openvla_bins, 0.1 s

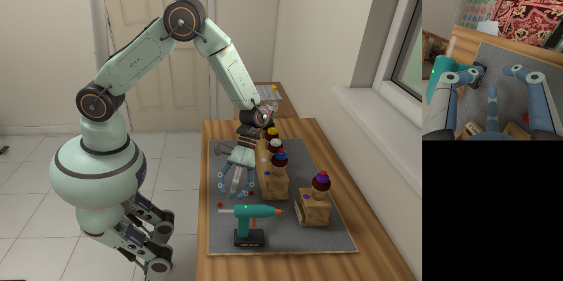R 65 164 878, -28 96 -3, 11 6 99, 41, tips 0 -27 147, 26 15 147, -25 14 147. Base. Camera 1487, -3 -83 -56

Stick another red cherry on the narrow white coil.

123 129 137 155 141 121 56 128 128 128 128 128 128 128 128 128 128 128 128
